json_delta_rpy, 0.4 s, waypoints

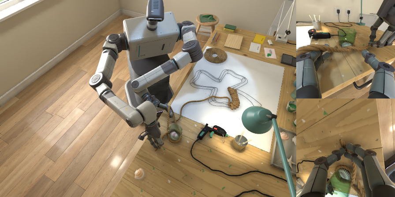R 853 -173 33, 31 13 -94, -83 -45 -34, 0, tips 0 -10 146, 12 9 148, -12 3 145. L 719 -96 50, 92 33 -20, 34 -94 -1, 80, tips 0 49 145, 12 -47 146, -12 -48 147. Camera 1262 -301 945, -62 14 -77, 26 96 -4

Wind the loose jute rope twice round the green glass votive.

{"right": {"position": {"x": 15.0, "y": 22.2, "z": -1.6}, "rotation": {"roll": 2.0, "pitch": -0.5, "yaw": 11.0}, "thumb": {"thumb_x": 0.0, "thumb_y": 5.9, "thumb_z": -2.4}, "index": {"index_x": 0.0, "index_y": -7.3, "index_z": -1.9}, "middle": {"middle_x": 0.0, "middle_y": -0.2, "middle_z": -0.1}}, "left": {"position": {"x": -6.2, "y": -2.3, "z": -3.0}, "rotation": {"roll": -5.3, "pitch": 14.2, "yaw": -2.8}, "grip": 0.64, "thumb": {"thumb_x": 0.0, "thumb_y": 0.4, "thumb_z": 0.1}, "index": {"index_x": 0.0, "index_y": -1.2, "index_z": 0.0}, "middle": {"middle_x": 0.0, "middle_y": 0.2, "middle_z": 0.1}}}
